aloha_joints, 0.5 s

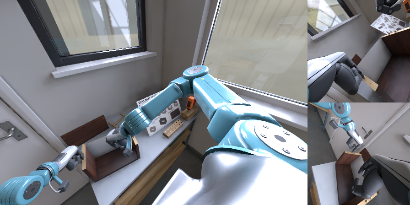R joints 95 50 -111 134 41 -59 72, 385 -125 1048, 0 1 -100, 88 47 0, 8, tips 18 31 106, 18 64 108, 7 44 74. L joints 32 18 -40 95 36 -50 1, 518 22 974, 19 -25 -95, -73 61 -31, 0, tips 21 -44 80, 18 -46 124, 6 -44 74. Torso joints 420. Base. Head -44 37. Camera 94 -61 1492, 58 -56 -59, -70 -72 0
[0.556, 0.311, -0.695, 1.652, 0.621, -0.880, 0.019, 0.00, 0.021, -0.044, 0.080, 0.018, -0.046, 0.124, 0.006, -0.044, 0.074, 1.665, 0.868, -1.937, 2.338, 0.723, -1.025, 1.264, 0.08, 0.018, 0.031, 0.106, 0.018, 0.064, 0.108, 0.007, 0.044, 0.074, 0.420, 0.000, 0.000, 0.000, -0.773, 0.637]

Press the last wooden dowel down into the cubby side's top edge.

[0.552, 0.311, -0.693, 1.656, 0.616, -0.877, 0.018, 0.00, 0.021, -0.044, 0.080, 0.016, -0.050, 0.125, 0.006, -0.044, 0.074, 1.668, 0.870, -1.936, 2.343, 0.724, -1.027, 1.264, 0.08, 0.018, 0.031, 0.106, 0.018, 0.064, 0.108, 0.007, 0.044, 0.075, 0.419, 0.000, 0.000, 0.000, -0.771, 0.638]
